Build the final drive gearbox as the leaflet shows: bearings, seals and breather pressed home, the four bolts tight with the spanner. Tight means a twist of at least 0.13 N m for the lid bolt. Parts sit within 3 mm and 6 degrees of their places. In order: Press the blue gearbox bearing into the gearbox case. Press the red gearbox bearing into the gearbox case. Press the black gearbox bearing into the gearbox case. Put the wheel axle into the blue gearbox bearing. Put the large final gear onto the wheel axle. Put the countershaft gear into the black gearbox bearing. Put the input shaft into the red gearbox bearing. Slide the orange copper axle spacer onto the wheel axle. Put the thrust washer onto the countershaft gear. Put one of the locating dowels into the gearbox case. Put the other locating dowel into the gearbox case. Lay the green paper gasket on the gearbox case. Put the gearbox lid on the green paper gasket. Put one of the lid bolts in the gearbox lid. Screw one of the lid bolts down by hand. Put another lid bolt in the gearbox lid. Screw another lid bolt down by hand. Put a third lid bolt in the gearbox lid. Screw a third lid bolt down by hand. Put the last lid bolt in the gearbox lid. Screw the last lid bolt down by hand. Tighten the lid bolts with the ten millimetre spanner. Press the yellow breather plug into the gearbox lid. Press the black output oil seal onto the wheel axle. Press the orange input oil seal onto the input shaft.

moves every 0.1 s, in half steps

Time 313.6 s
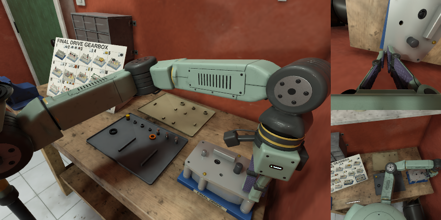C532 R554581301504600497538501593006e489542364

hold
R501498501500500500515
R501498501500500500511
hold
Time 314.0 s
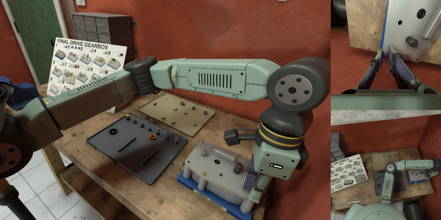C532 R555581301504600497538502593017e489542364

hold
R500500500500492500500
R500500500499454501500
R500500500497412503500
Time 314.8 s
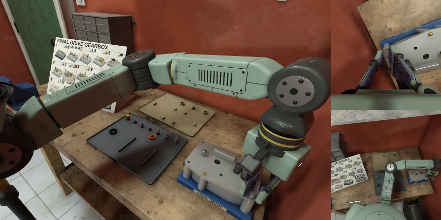C532 R555581301504600497436505577017e488538364

R500500500494390503500
R500500500494392503500
R500498500496388504500
R500498500496398504500
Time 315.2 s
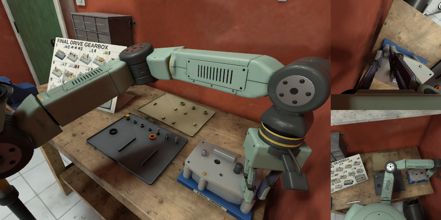C532 R555581301504600497400504504017e487534363

R500500500497438503500
R499500501499478501483
R500500500
R500500500
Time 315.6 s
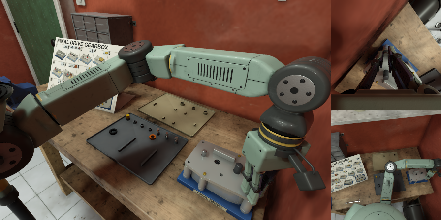C532 R555581301504600497401503485009e486532363

hold
R497500500500502500500
hold
R499500499500508500500
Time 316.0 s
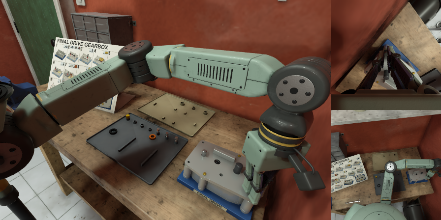C532 R555581301504600497401504486007e486532363

R499500499501548499500
R497500500503588497500
R497500500504608496500
R497500500506612497500
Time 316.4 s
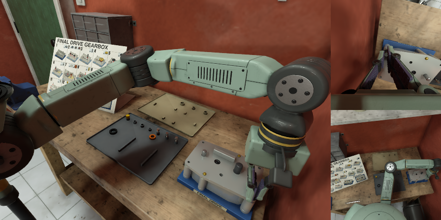C532 R555581301504600496413506548006e487535364

R497500500506612497500
R499500501504612496500
R499500501506614494500
R499500501506614494500
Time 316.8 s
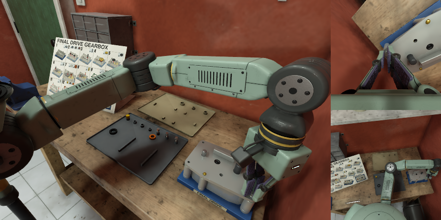C532 R555581301504600497477504597006e488539364

R499500501507612496500
R500500503506604497500
R500500503503564497500
R500500503501522499500
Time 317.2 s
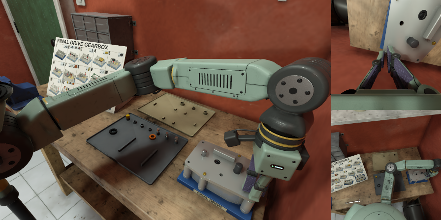C532 R554581301504600497537502593006e489542364

R501500501501504499500
hold
R500500503501500499514
R500500503501500499511
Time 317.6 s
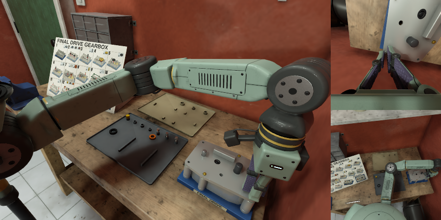C532 R554581301504600497538501593008e489542364

hold
hold
R501500499500492500500
R501500499499454501500
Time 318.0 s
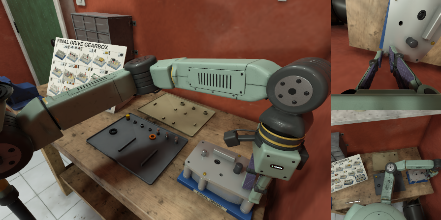C532 R555581301504600498531501595017e489542364

R500500500496412504500
R500500500496394504500
R500500500496390504500
R500500500496390504500
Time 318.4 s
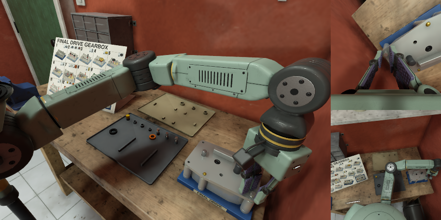C532 R554581301503600498453504588017e488539363

R500500500496390504500
R500500500496392504500
R500500500496390504500
R500500500496390504500
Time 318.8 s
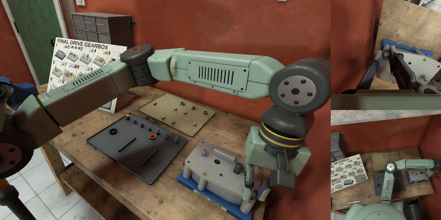C532 R555581301503600497403504525017e487535363

R500500500496398504500e496486499
R500498500499436501500
R500500500500476500483
hold
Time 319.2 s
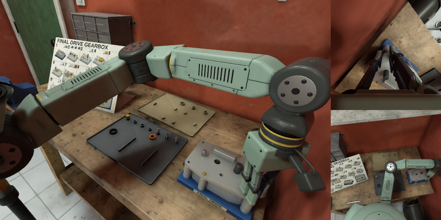C532 R555581301503600497401503486016e487532363

hold
hold
hold
hold
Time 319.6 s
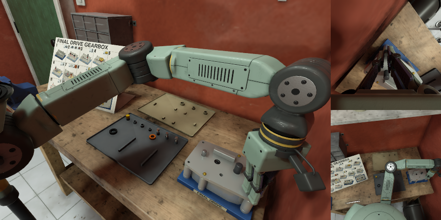C532 R555581301503600497401503486007e487533363

hold
hold
R497498500500508500500
R497498500501546499500
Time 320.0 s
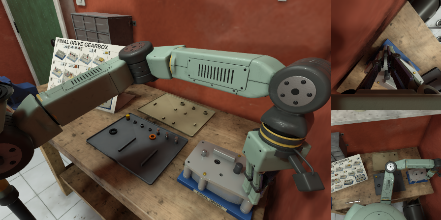C532 R555581301504600497400503492006e487533363

R497498500503588497500
R497498500506608497500
R497498500506612497500
R497498500504612496500
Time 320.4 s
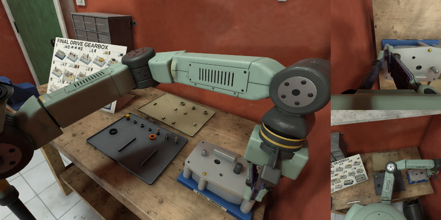C532 R555581301503600497425504566006e488536363

R499498501504612496500
R499498501504612496500
R499498501504610496500
R499498501504612496500
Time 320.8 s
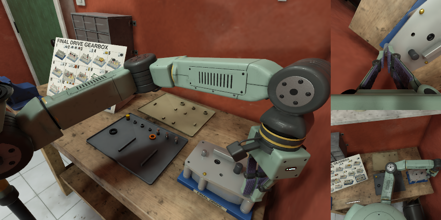C532 R555581301504600497499503600006e489540364

R500498503504604496500
R500498503504564496500
hold
R500498503501502499500
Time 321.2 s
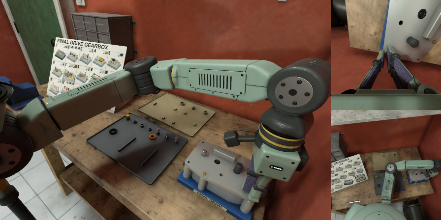C532 R554581301504600497538501593006e489542364

hold
R501498501500500500514
R501498501500498500511
hold
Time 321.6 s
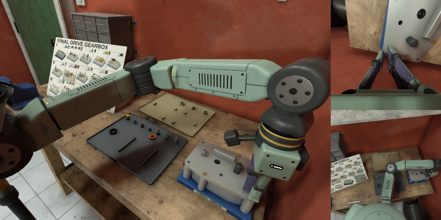C532 R555581301504600497538501593013e489542364

hold
R500500500500492500500
R500500500499454501500
R500500500497412503500
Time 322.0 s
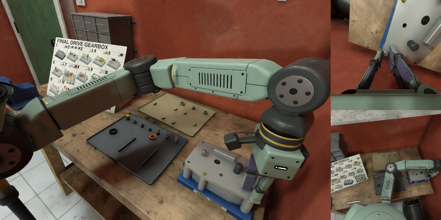C532 R555581301504600498514502599017e489541364

R500500500496392501500
R500500500494390503500
R499500501496390504500
R500500500496390504500
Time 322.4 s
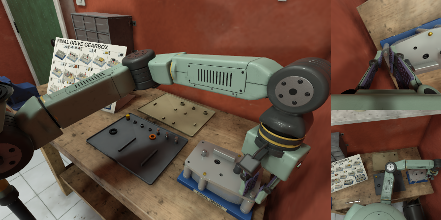C532 R554581301504600498436504577017e488538364

R500500500496390504500
R500500500496390504500
R500500500494390503500e497490500
R500500500496396501500
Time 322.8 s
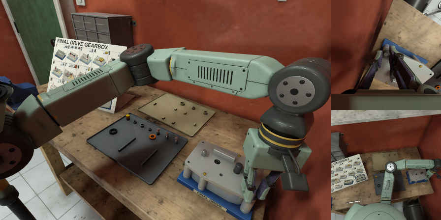C532 R554581301504600497400504505017e487534363

R500500500499436501500
R500500500499476501483
hold
hold
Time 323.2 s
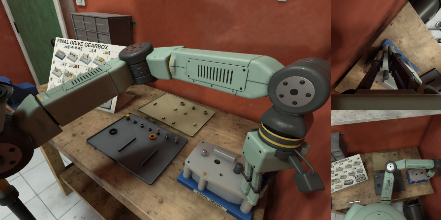C532 R555581301504600497401504485008e487533363

hold
hold
hold
R497498500500510500500
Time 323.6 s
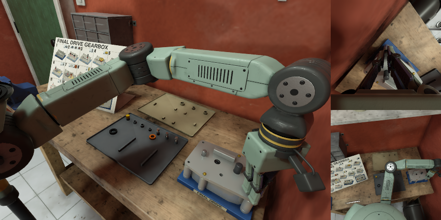C532 R555581301504600497401504486007e487533363

R497498500501548499500
R497498500504588499500
R497498500506608497500
R497498500504610496500
